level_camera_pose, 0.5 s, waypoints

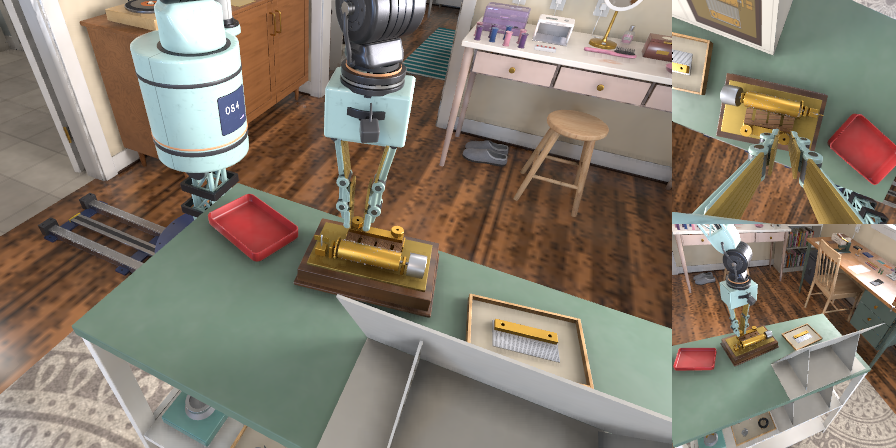R 61 475 586, 0 100 0, -98 0 20, 20. Base. Camera 576, 3 65 76, 100 -4 0
R515619396500600500402500520020 B500500500

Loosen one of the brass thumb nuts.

R515619396500600500406500466035
